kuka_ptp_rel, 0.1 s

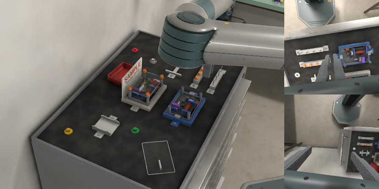R joints -42 137 78 106 -50 101 -116, 472 -225 416, 0 0 -100, 0 100 0, 128. L joints 103 44 -105 132 -87 80 -89, 449 189 96, 0 1 -100, -8 100 1, 12. Torso joints 790. Base. Camera 122 1153 858, 38 -65 -66, -85 -53 3

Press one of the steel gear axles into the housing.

R: PTP_REL {A1 -0.03, A2 0.01, A3 -0.02, A4 0.08, A5 -0.03, A6 -0.07, A7 0.05}
L: PTP_REL {A1 -1.02, A2 -0.97, A3 -0.51, A4 -0.08, A5 -1.54, A6 -0.46, A7 1.36}
